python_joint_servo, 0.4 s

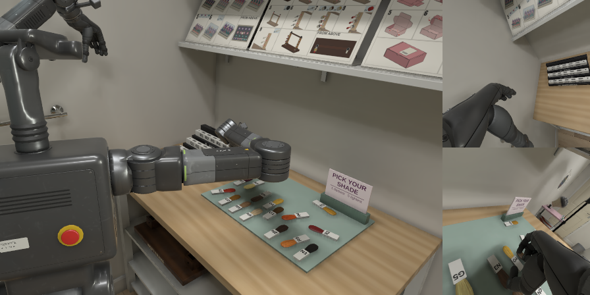R joints 96 99 -94 106 53 -114 137, 253 -658 94, 2 -19 -98, -69 -72 12, 16, tips 17 24 106, 17 68 108, 7 44 74, -10 40 66, -22 39 60. L joints 136 -9 -69 39 88 -90 25, 511 -123 508, 7 -4 -100, -86 50 -8, 96, tips 15 12 123, 21 -106 124, 4 -106 125, -13 -107 122, -28 -104 102. Torso joints 223. Base. Camera -660 -179 650, 87 -30 -39, -31 -95 3
right.servo_j([1.675, 1.735, -1.649, 1.853, 0.929, -1.986, 2.386])
right.gripper.move(0.016)
right.move_thumb(0.017, 0.024, 0.106)
right.move_index(0.017, 0.068, 0.108)
right.move_middle(0.007, 0.044, 0.074)
right.move_ring(-0.010, 0.040, 0.066)
right.move_little(-0.022, 0.039, 0.060)
left.servo_j([2.370, -0.157, -1.212, 0.677, 1.544, -1.569, 0.428])
left.gripper.move(0.096)
left.move_thumb(0.015, 0.012, 0.123)
left.move_index(0.021, -0.106, 0.124)
left.move_middle(0.004, -0.106, 0.125)
left.move_ring(-0.013, -0.107, 0.122)
left.move_little(-0.028, -0.104, 0.102)
torso.move(0.223)
base.move(0.000, 0.000, 0.000)

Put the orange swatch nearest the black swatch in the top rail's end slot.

right.servo_j([1.512, 1.994, -1.610, 1.912, 1.067, -1.909, 2.637])
right.move_index(0.017, 0.069, 0.107)
right.move_little(-0.021, 0.039, 0.060)
left.servo_j([2.373, -0.158, -1.211, 0.674, 1.544, -1.570, 0.427])
